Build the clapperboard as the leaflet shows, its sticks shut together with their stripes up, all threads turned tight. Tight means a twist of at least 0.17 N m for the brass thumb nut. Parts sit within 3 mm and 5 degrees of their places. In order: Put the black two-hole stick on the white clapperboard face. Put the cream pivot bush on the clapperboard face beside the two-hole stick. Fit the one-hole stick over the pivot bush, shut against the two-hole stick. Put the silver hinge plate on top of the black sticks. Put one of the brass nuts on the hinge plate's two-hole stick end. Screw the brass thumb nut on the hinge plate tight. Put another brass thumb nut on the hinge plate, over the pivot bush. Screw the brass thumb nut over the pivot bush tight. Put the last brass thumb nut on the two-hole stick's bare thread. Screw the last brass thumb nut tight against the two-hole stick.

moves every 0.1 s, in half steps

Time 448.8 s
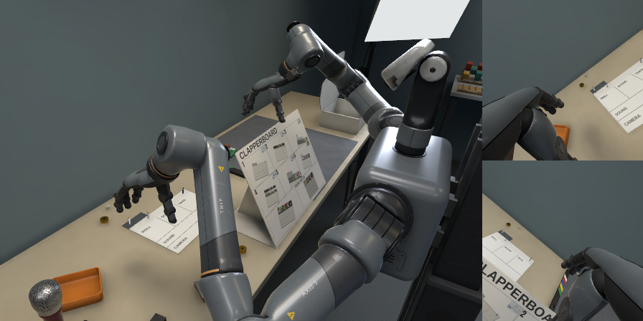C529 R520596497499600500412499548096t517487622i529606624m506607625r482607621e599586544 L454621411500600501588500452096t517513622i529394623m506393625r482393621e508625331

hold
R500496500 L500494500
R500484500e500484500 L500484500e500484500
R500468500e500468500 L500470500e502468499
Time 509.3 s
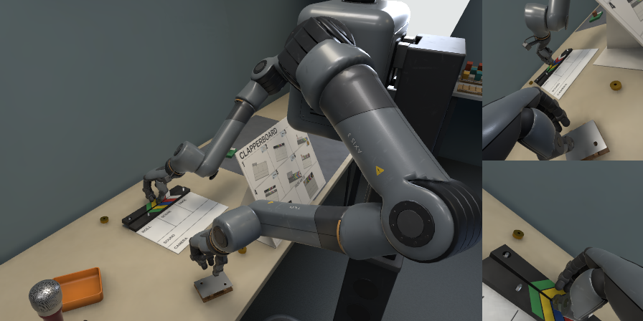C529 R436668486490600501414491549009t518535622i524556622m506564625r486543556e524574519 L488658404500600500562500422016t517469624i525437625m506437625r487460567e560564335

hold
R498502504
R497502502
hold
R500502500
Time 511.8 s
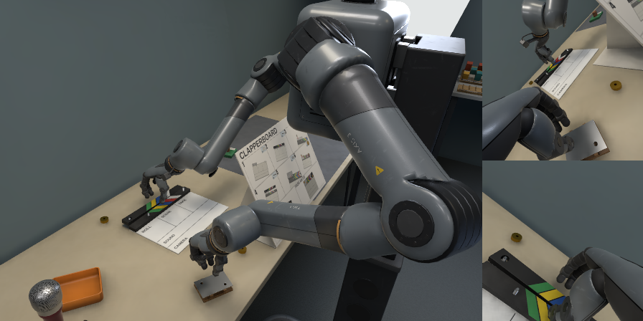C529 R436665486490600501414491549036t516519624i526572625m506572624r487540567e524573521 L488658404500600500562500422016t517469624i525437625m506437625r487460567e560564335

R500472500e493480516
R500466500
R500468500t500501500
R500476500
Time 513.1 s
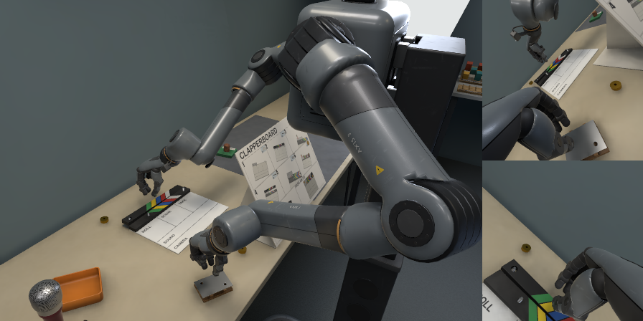C529 R433658481492600500407493535010t517534624i525560625m506561624r487540567e522568523 L488658404500600500562500422016t517469624i525437625m506437625r487460567e560564335

R478508464501466497500t501500500i500498500m500499500r500501500e481490477
R478508464501464494500i500499500r500501500
R478508464501466494500t500505498i500496499m500497499r500500499
R480510465501468497500t499501500i500498500m500499500r500499500
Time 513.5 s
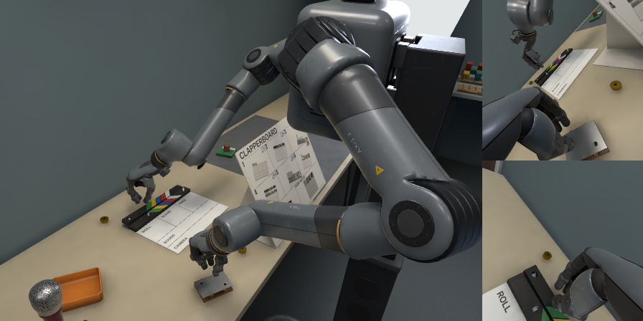C529 R429660473496600500401496510006t517536623i524557624m506559624r487541566e518566517 L488658404500600500562500422016t517469624i525437625m506437625r487460567e560564335

R484510470501472497500t500501500i500499500
R487512480501480497500t500505499i500498499m500498500r500500499
R491512486500488500500t500499501i500501500m500499501r500501500
R496514493500494500500t500501500i500499500m500499500
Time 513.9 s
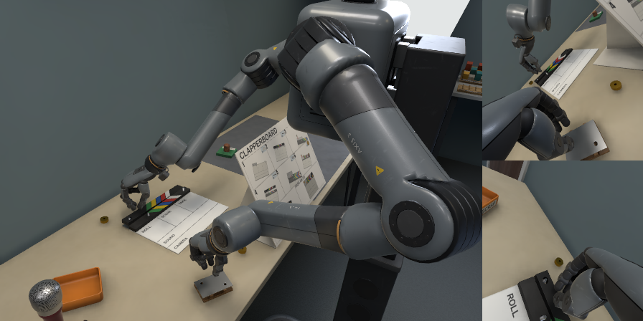C529 R426663469498600500400498496003t517537623i524556624m506558624r487540566e516567511 L488658404500600500562500422016t517469624i525437625m506437625r487460567e560564335

R501514497t501505499i500497500m500498499r500500499
R501514502t500501500i500501500m500499500r500500501
R500512500t500506498i500498499m500497499r500500499
R500508500t499497501i500503501m500500501r500500501
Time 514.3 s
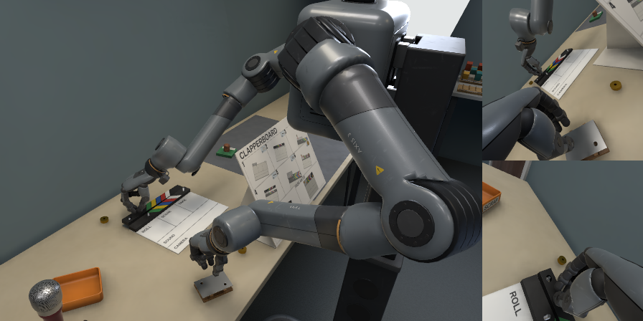C529 R426666469498600500400498496000t517541622i524555624m506556624r487541566e517569509 L488658404500600500562500422016t517469624i525437625m506437625r487460567e560564335

R500506500
R500506500i500502501
R502508499
R503512501502500503500
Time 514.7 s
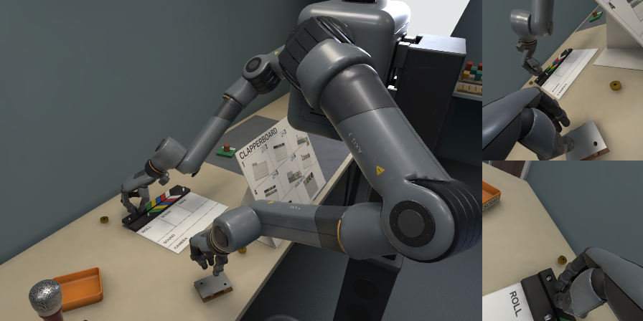C529 R426667469497600500400497496002t516537623i524556624m506557624r487540567e517570508 L489658404500600500562500422016t517469624i525437625m506437625r487460567e560564335

R504516500503500505500
R504520500503500505500i500503501
R503522501504500502500
R501524502500500496500t501499500i500504501
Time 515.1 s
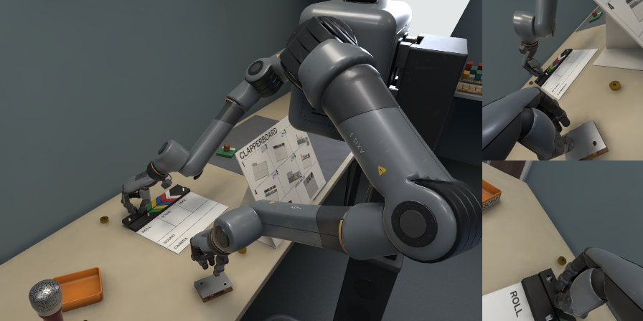C529 R426667469493600502400493496002t516537623i524555624m506556624r487540567e519572507 L489658404500600500562500422016t517469624i525437625m506437625r487460567e560564335

R500526504496500490500
R500528504494502487500i500505502m500502501
R502530503494502487500i501506502
R504530502498500494500t501503499i500503501m500501500e511520484
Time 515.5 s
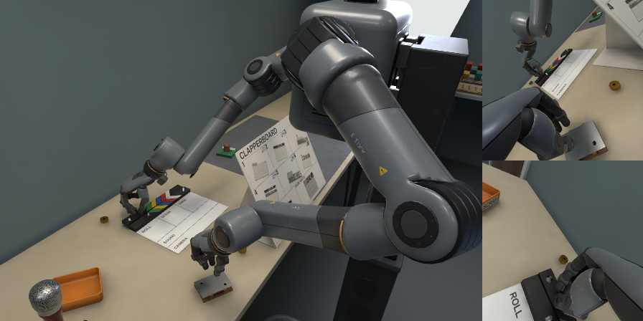C529 R425668469500600498400500496003t516536623i524554623m506556623r487540567e517571505 L489658404500600500562500422016t517469624i525437625m506437625r487460567e560564335

R507528500504500502500t501507498i500501500m500498499r500500498e518530491
R507528500505500504500t502512497i500498500m500497499r500500497e516526492
Rt502515495i500497499m500495498
Ri500497499r500500497
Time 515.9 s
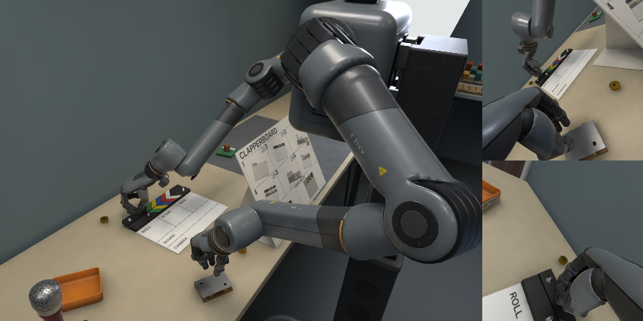C529 R425668469496600500400496496000t517542621i524553622m506552622r487541564e519573505 L489658404500600500562500422016t517469624i525437625m506437625r487460567e560564335

Rt501508497m500498499r500500497
Rt501505498i500499500m500500501
R508526502503498501500t501504499r500500497
R510528501505494504500
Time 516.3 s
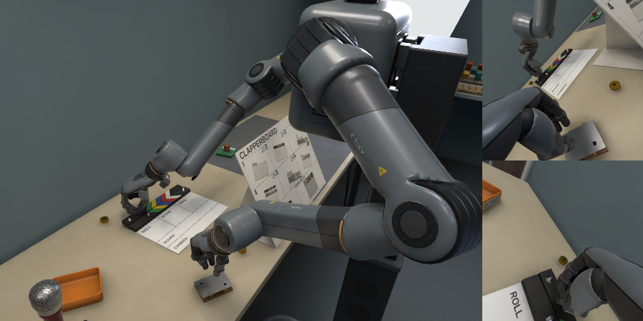C529 R425668469495600500400495495000t517543621i524553622m506552623r487541560e519573506 L489658404500600500562500422016t517469624i525437625m506437625r487460567e560564335

R512528500505494504500r500500497
R512530500504494502500t501503499i500499501r500501497
R509530499500496496500t501502500i500500501
R507530500496498490500t501501500m500501500
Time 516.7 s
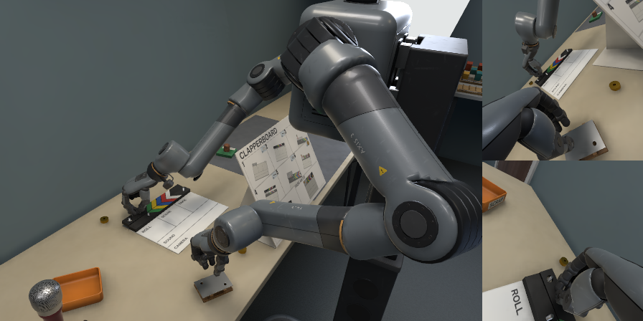C529 R426668469493600501401493491000t517543621i524553623m506552623r487541557e520574507 L489658404500600500562500422016t517469624i525437625m506437625r487460567e560564335

R506530501496502486500t501500500r500501499
R506530501495504484500t500499501i500501501m500502501r500501500
R506530501495504484500t500498501m500502501r500500501
R508528502497504488500r500500502e506512475
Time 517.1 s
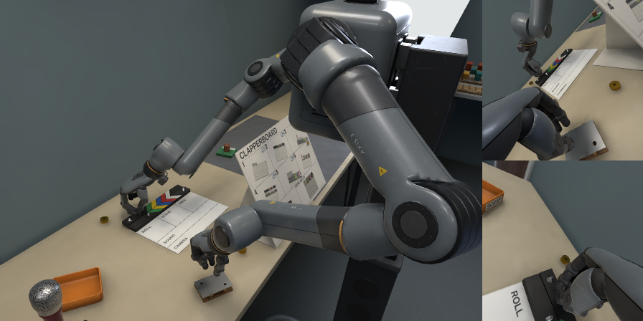C529 R425668469501600497400501494000t517543622i524553623m506553623r487542557e518572504 L489658404500600500562500422016t517469624i525437625m506437625r487460567e560564335

R510528501502500496500i500502501r500499502e512522485
R510528501505498504500t500497501m500502501r500499502e516524495
R510528501506496510500i500503501r500499503e519526500
R510528501506496510500m500502501
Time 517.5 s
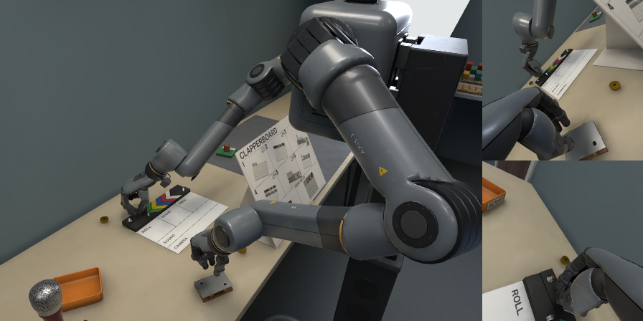C529 R426668469495600500400495492000t517543622i524554623m506554623r487541560e520574505 L489658404500600500562500422016t517469624i525437625m506437625r487460567e560564335

R508528502503498501500r500500502
R506526501498498494500t500498501i500501501
R506526501497500492500t500499501m500501501
R506526501i500500501m500500501r500501498
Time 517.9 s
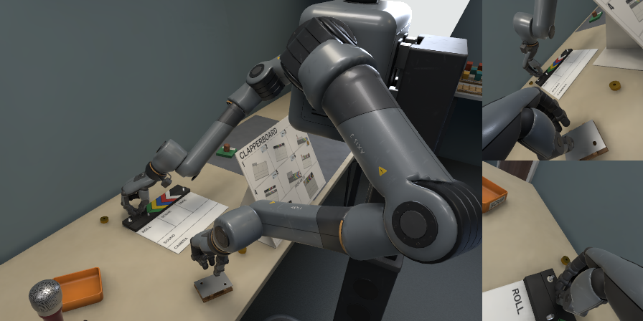C529 R426668469496600499400496491000t517543622i524553623m506554623r487541562e520574506 L489658404500600500562500422016t517469624i525437625m506437625r487460567e560564335

Rt501500500
Rt500499500i500501501m500501501
R506526501501500497500t500498501i500502501m500502501
Rr500499501 Lt500505501i501494502m500503498
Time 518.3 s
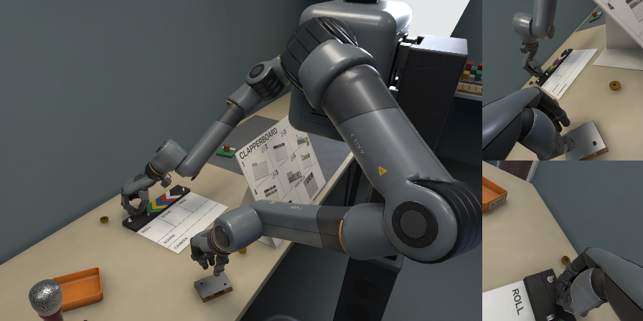C529 R426669469496600499400496491000t517542622i524553623m506553623r487542560e520574505 L489658404500600500562500422016t517469624i525437625m506437625r487460567e560564335

Lt500518502i502480503m500514486
Lt500532501i503467501m500520468
Lt500537497i503465497m500516457
Lt500528496m500504467
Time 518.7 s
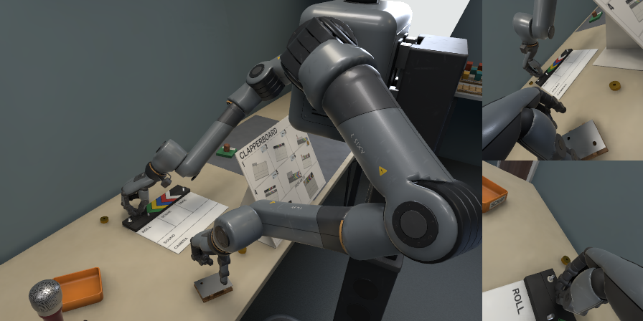C529 R426669469497600500400497491000t517543622i524553623m506554623r487541561e520574505 L489658404500600500562500422057t517502625i528401626m506458587r487460567e560564335

Lm500500482
Lm500499493
hold
R506522501r500500501 Lt500498501i500503501
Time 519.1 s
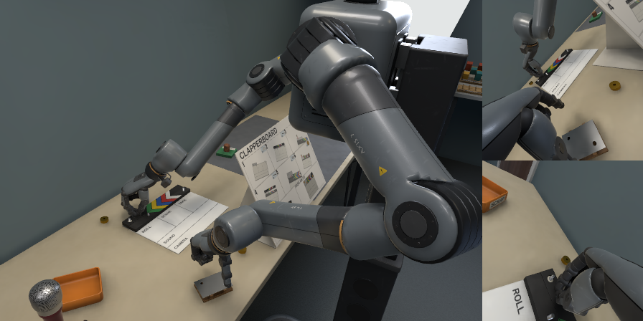C529 R426669469497600500400497491000t517543622i524553623m506554623r487541561e520574505 L489658404500600500562500422070t517512622i529395624m506456575r487460567e560564335

R503508501t500493501i501506501m500506501r500500502 Lt500493501i499508501
R498494501499500498500t500484502i501514502m500513502r500499504 L496506500t500489502i499511501
R497482502t500481501i502517501m500517501r500499505 L496508500t500487501i499512499
R499474503t500485501m500513501 L498510501i499510496
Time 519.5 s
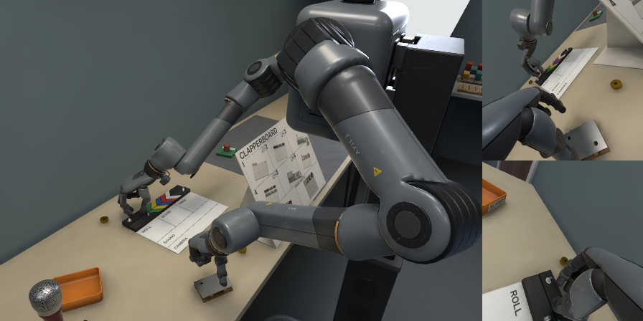C529 R425666469497600499400497491024t517527624i525567625m506567624r487540565e519573508 L488659404500600500562500422053t517501624i528409625m506456575r487460567e560564335

R504466510501496497500i501507500 L502512499i500505498
R504458521502490492500 L502514499i500502497
R505448542503480482500e466412543 L498514501t500499496
R508438554505472473500 L496514500
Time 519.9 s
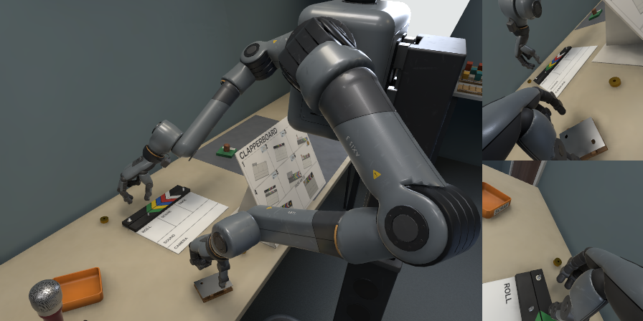C529 R427656475506600501402506481033t517522624i526572625m506572625r487540566e515562516 L488662404500600500562500422045t517496623i527413621m506456575r487460567e559566336

R512434568506468472500e468390532 L497514499t500497498i500502499
R524438568507462474500e490422537 L499514498t500501500i500501500
R546448561507454481500 L502512499t500499499
R567462555505448490500 L500510500t500500498i500499500
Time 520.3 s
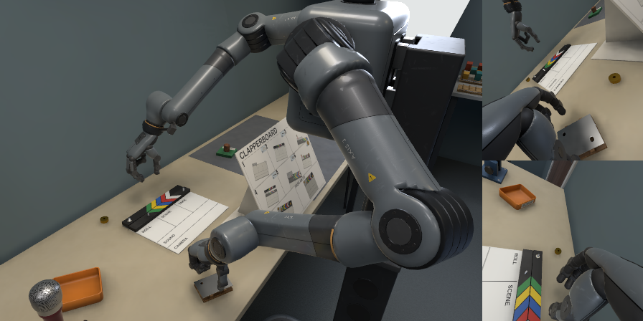C529 R434644489520597511414522453033t517522624i526572625m506572625r487540566e512544526 L488665404500600500562500422043t517495622i527414621m506456575r487460567e558567336

R585482553500444500500 L500508500i500499500
R596494548496440505500
R603504544493438507500e563490578 L500502500
R602510538490438506500e570504570
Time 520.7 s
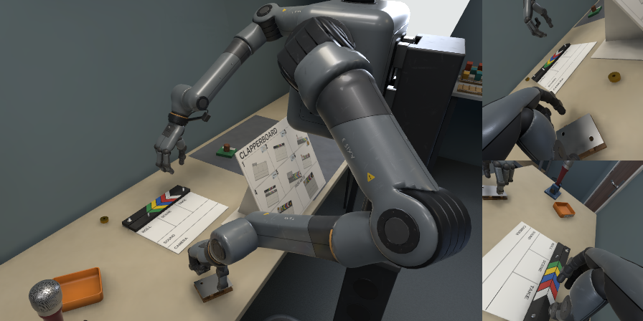C529 R455643499510598514442517421033t517522624i526572625m506572625r487540566e524538543 L487665404500600500562500422043t517494620i527413621m506456575r487460567e558568337

R591526521490442506500e560528550 L500502500
R581544501489444505500e546552528
R567564479488448503500e529568505
R555578463485452502500e516580485
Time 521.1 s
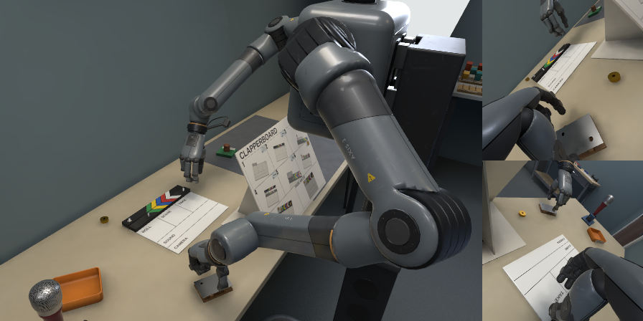C529 R471654498501600508477508403033t517522624i526572625m506572625r487540566e534547550 L488666404500600500562500422043t517494620i527413621m506456575r487460567e558568337

R544578458486458500500e506578472
R537570465488464500500e501568468
R525554475493476500500
R513538487496486500500
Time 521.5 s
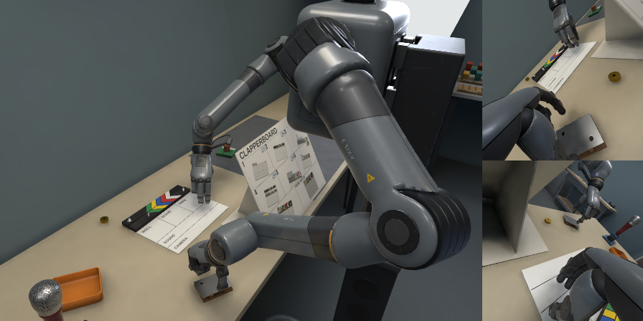C529 R477667491501600500500500400033t517522624i526572625m506572625r487540566e535562544 L487666404500600500562500422043t517494620i527413621m506456575r487460567e558568337

R506524494
R503518501500498500500
R500512500
R500508500
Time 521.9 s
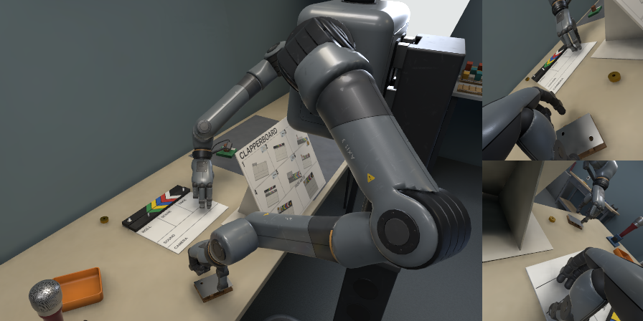C529 R478671490501600500502500400033t517522624i526572625m506572625r487540566e535566542 L487666404500600500562500422043t517494620i527413621m506456575r487460567e558568337

R498508501
R500510500
R500510500
R501512502t500500499
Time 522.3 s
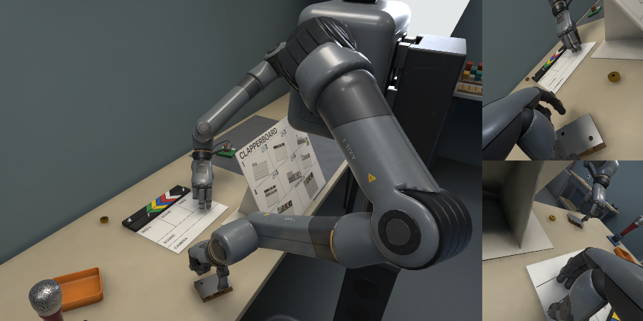C529 R477672490500600500502500400034t517522624i526572625m506572625r487540566e535566541 L488666404500600500562500422043t517494620i527413621m506456575r487460567e558568337

hold
hold
hold
hold
Rm500501500 L500504500
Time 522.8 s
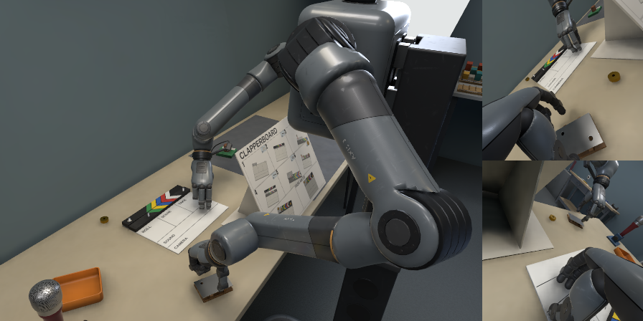C529 R477672490500600500502500400034t517521623i526572625m506572625r487540566e535567541 L488666404500600500562500422043t517494620i527413621m506456575r487460567e558568337

Rt499501501 L500510500
L501516502
L501520502
L499522503501500502500
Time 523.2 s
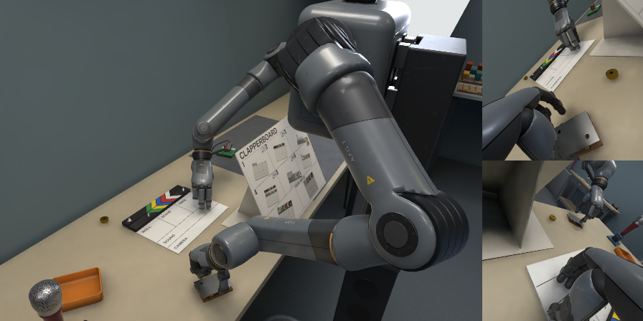C529 R477672490500600500502500400034t517522624i526572625m506572624r487540566e535566541 L488669404500600500562500422043t517494620i527413621m506456575r487460567e558570338

R502512499 L498520501
L498518501
L497518499
L497514499
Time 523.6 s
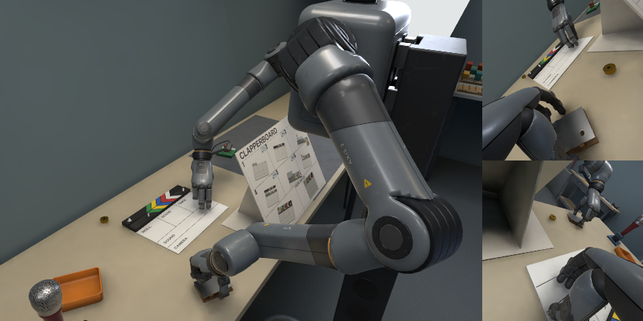C529 R477672490500600501502501400034t517521624i526572625m506572624r487540566e535566541 L488673404499600500562501422043t517494620i527413621m506456575r487460567e557572339

L498512501
Rt499501500
R501512502 L498506501
hold
hold
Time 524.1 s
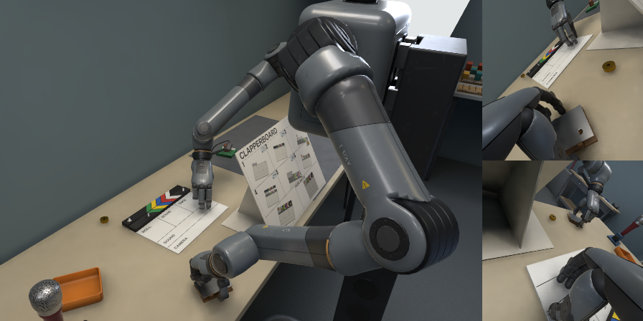C529 R477672490500600501502501400034t517522624i526572625m506572624r487540566e534566541 L488674404500600500562500422044t517495620i527413621m506456575r487460567e557573340

L498504501t500497497i500503496
L500502500t500494493i500505493
L498500501i500505493
L498498501t500495493i500504493
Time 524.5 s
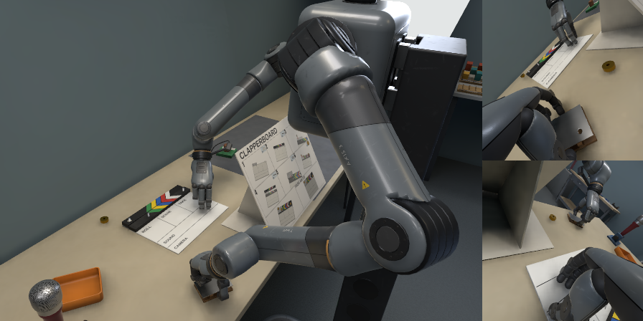C529 R477672490500600501502501400034t517522624i526572625m506572624r487540566e535566541 L488674404500600500562501422036t517489613i527419614m506456575r487460567e557573340

Lt500495494i500505494
Lt500495495i500505496
Lt500500499i500501500
Lt500499502i500501501
Lt500498502i500503501m500500497r500500498
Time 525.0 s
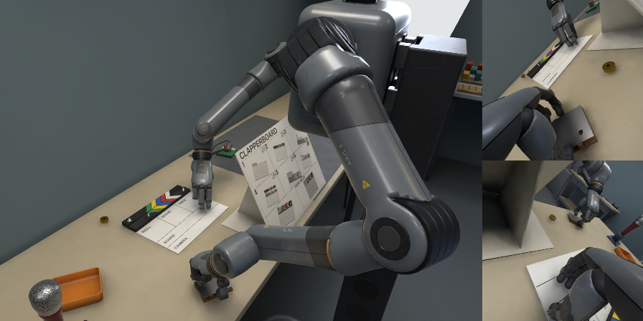C529 R477672490500600501502501400034t517522624i526572625m506572624r487540566e535566541 L488674404499600501562501422031t517486610i527422610m506456575r487460567e557573340

Rt498500499 Li500503500r500500497
Lt501496500i500503499m500500497
Lm500500497r500500497
Ri500501500 Lm500500497r500500497
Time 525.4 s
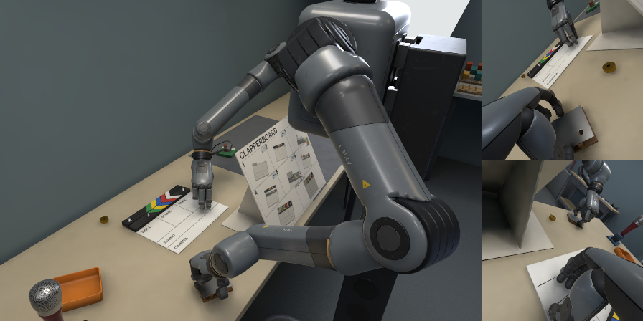C529 R477672490500600500502500400034t517521623i526572624m506572624r487540566e535567541 L488674404499600501562501422030t517486610i527423610m506456571r487460563e557572339

Rt499500500 Lt500497499m500500497
Rt500505500i500498500m500498500r500500499 L498500501r500499498
Rt501510499i500495499m500495499r500500497 L498496501
Rt501515498i499493499m500493498 L498490501
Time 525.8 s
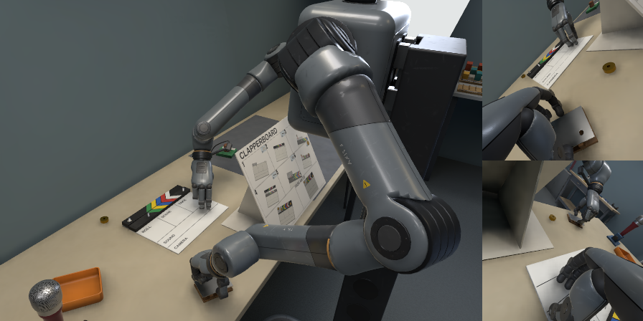C529 R477672491500600500502500400031t517522623i526570624m506569624r487540565e535567541 L488673404500600500562501422029t517485610i527423610m506456568r487459561e557572339

Rt501513498r500500497 L498484501
Rt500509499i500499500m500499500r500500497 L495476503
Rt499496501i501506501m500506502r500500503 L492468505500498500500
Rt499495501 L479462516499496498500
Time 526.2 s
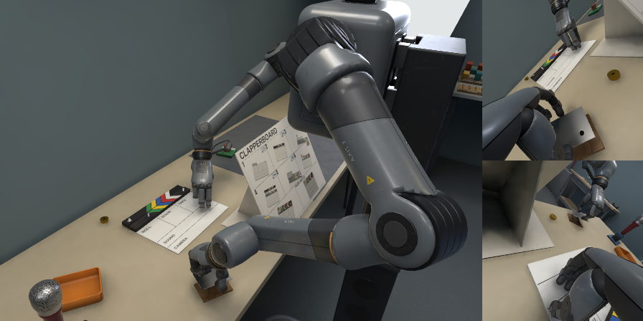C529 R477672491500600501502501400028t517524623i525568624m506569624r487540564e535566541 L487667405500600500563501422029t517485610i527423610m506456568r487459560e558570338

Rt499494501 L465460531500492500500
Ri500503501 L448466552500488500500
Ri500503501 L434478565500484500500
Rm500502500 L425488573500482500500
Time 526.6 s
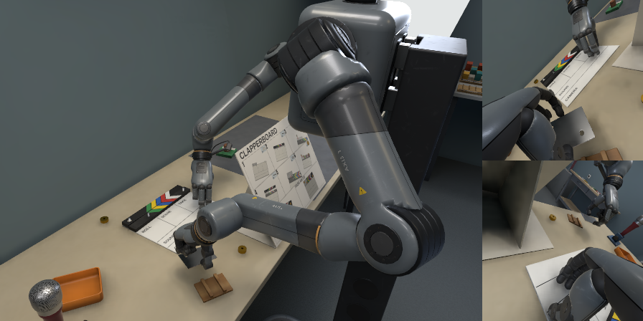C529 R477672490500600501502501400033t517521624i526571625m506571624r487540566e534566541 L476661416500600501570501429029t517485610i527423610m506456568r487459560e557579345

Rm500501500 L421496578500482500500
Ri500503500 L420500579500482500500
L421500578500480500500
Ri500504500 L423500577498480501500
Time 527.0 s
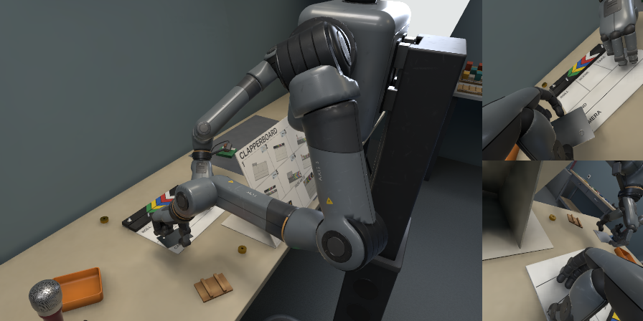C529 R477672490500600501502501400035t517521624i526572625m506572624r487540566e535566541 L459661433500600501580500440029t517485610i527423610m506456568r487459560e549595363

L421500578498482501500e441548582
L420500579500482500500e415534556
Rt498499500 L422500575500482500500e407524544
L421502573501480502500e404516546
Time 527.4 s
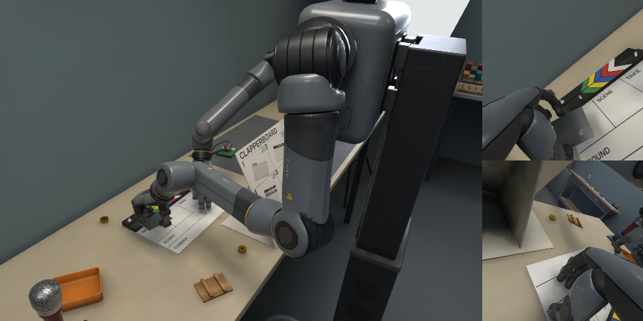C529 R477672490500600501502501400035t517521623i526573624m506572624r487540566e535566541 L442661449500600500587500451029t517485610i527423610m506456568r487459560e532603377

Rt498499501i500500501 L424504574501482502500e406510550
L433510566500484500500e417502548
L442518555500486500500e438498551
L461526536501492502500e456496532
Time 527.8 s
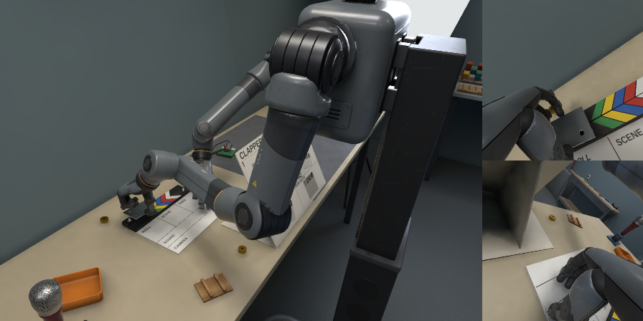C529 R477672490500600500502500400034t517522624i526573625m506572624r487540566e535566541 L429663463500600500592500461029t517485610i527423610m506456568r487459560e514604388

Rt498499500 L479528520501496502500e467494511
L490522506e481496500
Ri500500499 L497516502
Ri500500499 L498512501
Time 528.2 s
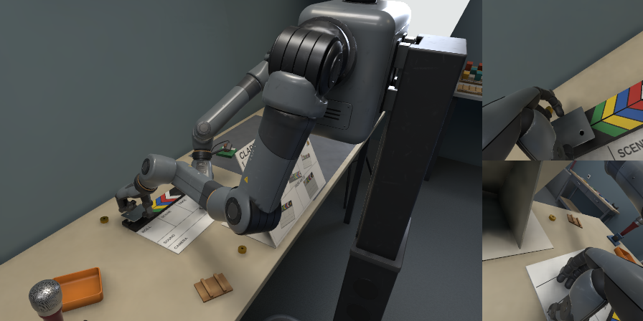C529 R477672490500600500502500400035t517521624i526573625m506572624r487540566e535566541 L427668464500600500593500463029t517485610i527423610m506456568r487459560e509603390

L498508501500500500500
Ri500499500
hold
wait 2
Rt498499499
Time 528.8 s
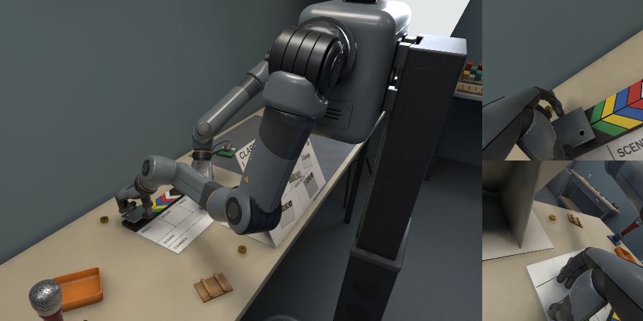C529 R477672490500600501502501400034t517521624i526572625m506572624r487540566e534566541 L427668464500600501593501463029t517485610i527423610m506456568r487459560e510603390

hold
hold
Rt498500500 L498502501
hold
hold
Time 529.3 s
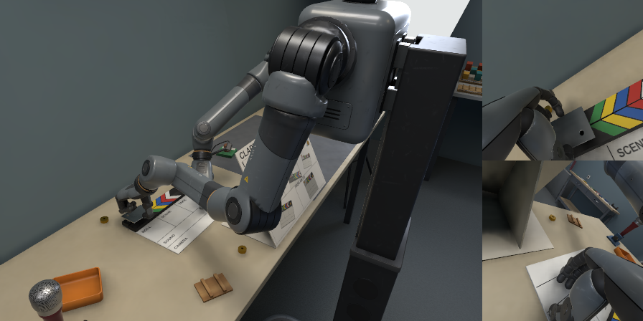C529 R477672490501600500502500400035t517521623i526572624m506572624r487540566e535567541 L427668464500600501593501463029t517485610i527423610m506456568r487459560e510604390

Rt499501501 L498502501502500499500
L498502501505500497500
Ri500501501 L500504500508500495500
L500504500510502494500
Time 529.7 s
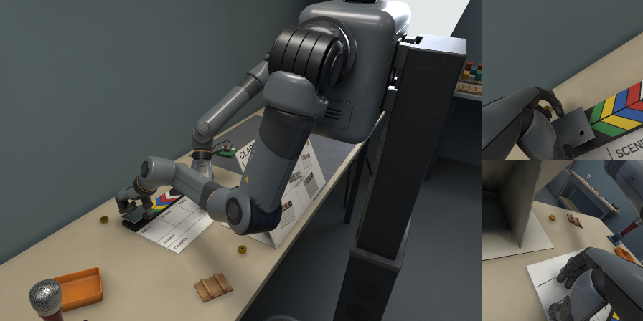C529 R477672490500600500502500400034t517521624i526572625m506572624r487540566e535566541 L427668465502600504593500463029t517485610i527423610m506456568r487459560e510603389

L500504500508502495500
Ri500501500 L500504500505500497500
hold
L498504501
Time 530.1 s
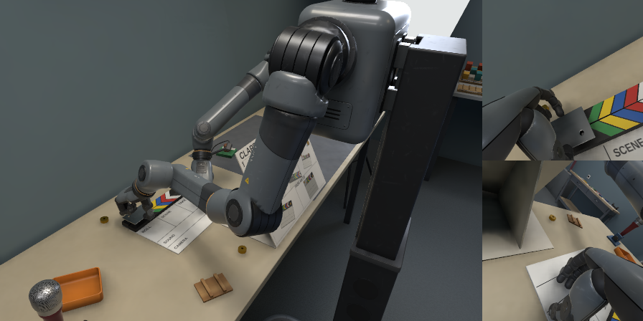C529 R477672490501600500502500400034t517521624i526572625m506572624r487540566e535566541 L428669465504600508592499462029t517485610i527423610m506456568r487459560e510603388

Rt499501500
L498502501
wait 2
L498502501499500498500
hold
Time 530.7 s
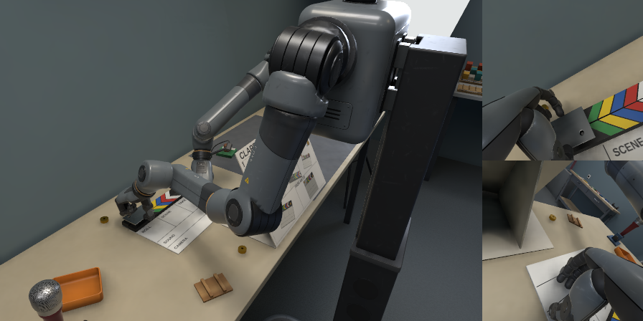C529 R477672490500600500502500400034t517522624i526572625m506572624r487540566e535566541 L428669465505600508592499462029t517485610i527423610m506456568r487459560e510603388

L497504502499500498500
L497506502499500498500
L498508501499500498500
L498508501
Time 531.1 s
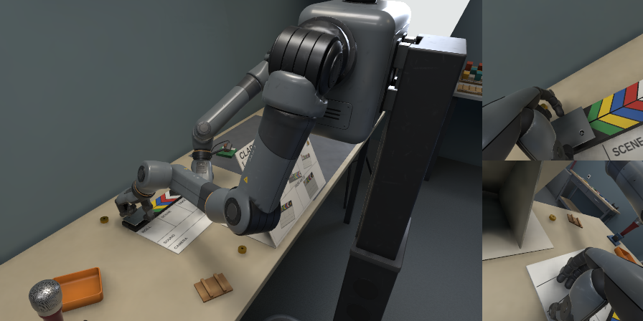C529 R477672490500600500502500400034t517522624i526572625m506572624r487540566e535566541 L428670465506600507592498462029t517485610i527423610m506456568r487459560e509603389

L497508499
Ri500500499 L497508499
L498508501
Rt499500500 L498508501
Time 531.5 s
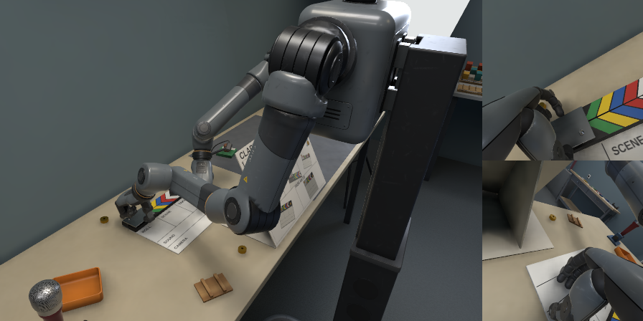C529 R477672490500600501502501400034t517522624i526572624m506572624r487540566e535566541 L428672465506600507592498462029t517485610i527423610m506456568r487459560e509603389

L498506501
Ri500500501
Lt501497500i500503499m500500499
L497504499t501496500i500504499m500500498r500499499
